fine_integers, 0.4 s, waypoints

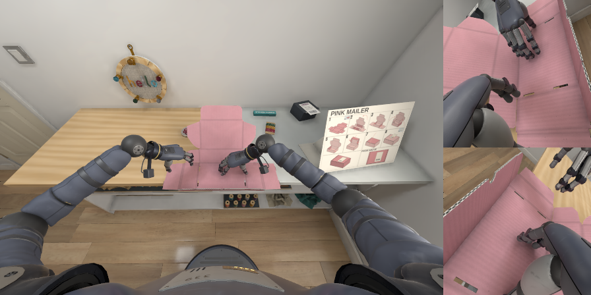R 488 -60 14, 1 2 -100, -2 100 2, 96, tips 15 -12 123, 21 104 125, 3 111 123, -13 108 121, -28 105 102. L 482 183 80, 10 2 -100, -41 91 -2, 80, tips 15 1 124, 24 -94 125, 6 -94 125, -10 -40 66, -21 -39 59. Base. Head 0 50. Camera 124 0 633, 64 0 -76, 0 -100 0
48839,-5984,1353,-374,31271,290,9600,1495,-1167,12273,2061,10360,12492,282,11063,12322,-1265,10753,12130,-2828,10498,10186,48208,18338,8027,-6454,29735,-16,7991,1510,66,12417,2389,-9439,12543,597,-9411,12544,-998,-4019,6571,-2140,-3904,5932,0,0,0,12,8726

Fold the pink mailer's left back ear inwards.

48606,-6322,-26,-417,31415,-146,9600,1571,-1160,12282,2069,10451,12421,381,10661,12510,-1254,10691,12179,-2785,10551,10141,49203,22339,7027,-2404,31073,-1648,7993,1534,75,12408,2401,-9536,12526,600,-9419,12542,-1003,-4009,6654,-2117,-3903,5914,-1,0,-3,35,8722
